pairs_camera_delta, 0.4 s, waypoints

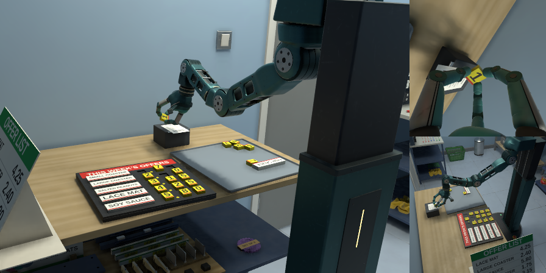R -161 -83 1651, -59 46 66, -39 -88 27, 27, tips 0 -24 152, 17 10 150, -19 11 151. Base. Camera 1377, 5 -95 -32

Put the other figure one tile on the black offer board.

position x=-47 y=+67 z=-83 rotation rx=-22.1 ry=+25.6 rz=+10.8 grip=-15 thumb thumb_x=-1 thumb_y=+10 thumb_z=-4 index index_x=-5 index_y=-3 index_z=-2 middle middle_x=+10 middle_y=-10 middle_z=-6 | base forward=+0 left=+0 turn_left=+0.0
